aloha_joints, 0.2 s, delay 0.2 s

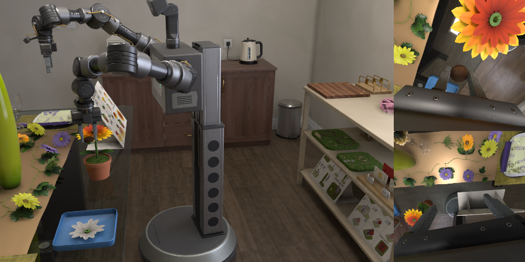R joints 130 -5 -142 48 -85 64 126, 621 -160 434, 0 0 -100, 0 -100 0, 110. L joints 120 42 -119 117 -73 16 78, 476 303 234, 1 0 -100, -99 -11 -1, 40. Torso joints 710. Base. Camera 460 1817 833, -26 -89 -37, -96 28 -1
[2.098, 0.725, -2.082, 2.034, -1.266, 0.273, 1.360, 0.36, 2.268, -0.080, -2.476, 0.836, -1.478, 1.121, 2.191, 1.00, 0.710, 0.000, 0.000, 0.000]

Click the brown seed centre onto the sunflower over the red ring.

[2.181, 0.550, -2.003, 2.092, -1.234, 0.395, 1.603, 0.24, 2.269, -0.085, -2.489, 0.831, -1.474, 1.134, 2.188, 1.00, 0.709, 0.000, 0.000, 0.000]
